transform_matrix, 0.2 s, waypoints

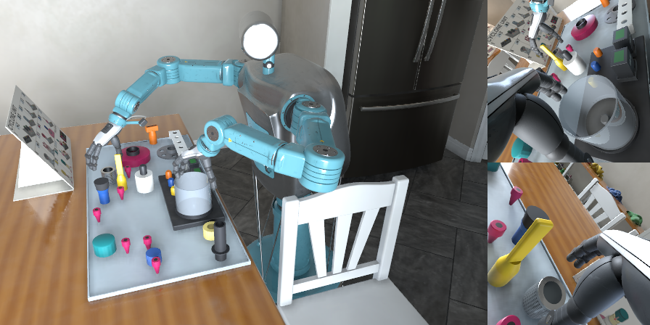R 676 -138 86, 10 5 -99, 89 44 12, 89, tips 15 -5 124, 22 98 125, 4 99 125. L 449 190 151, -1 -2 -100, -58 81 -1, 96, tips 15 15 122, 21 -110 122, 4 -109 124. Base. Camera 728 1233 804, -33 -81 -49, -92 38 0
right matrix: -0.438 0.893 0.104 0.676 0.899 0.435 0.051 -0.138 0.000 0.116 -0.993 0.086; gripper: 0.089; thumb: 0.015 -0.005 0.124; index: 0.022 0.098 0.125; middle: 0.004 0.099 0.125
left matrix: -0.811 -0.585 -0.007 0.449 -0.584 0.811 -0.023 0.190 0.020 -0.015 -1.000 0.151; gripper: 0.096; thumb: 0.015 0.015 0.122; index: 0.021 -0.110 0.122; middle: 0.004 -0.109 0.124
base: 0.000 0.000 0.000

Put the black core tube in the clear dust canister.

right thumb: 0.015 -0.006 0.124
left matrix: -0.811 -0.585 -0.003 0.448 -0.585 0.811 -0.013 0.241 0.010 -0.008 -1.000 0.152; gripper: 0.094; thumb: 0.015 0.008 0.124; index: 0.021 -0.099 0.126; middle: 0.004 -0.097 0.125
